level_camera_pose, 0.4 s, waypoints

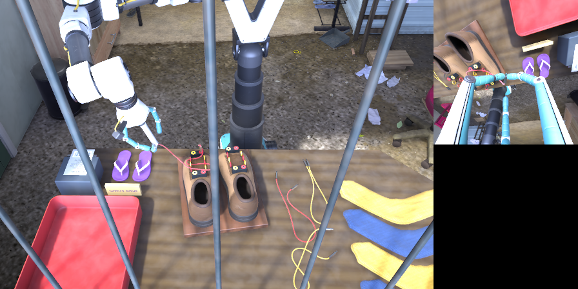R -208 812 773, 15 98 15, -67 -1 74, 39, tips 0 -9 200, 7 5 199, -52 30 199. Base. Camera 1835, -1 72 69, 100 2 0
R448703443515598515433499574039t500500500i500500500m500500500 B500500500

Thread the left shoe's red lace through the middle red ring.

R449730452518597518466489593024t500505498i494493497m500500501
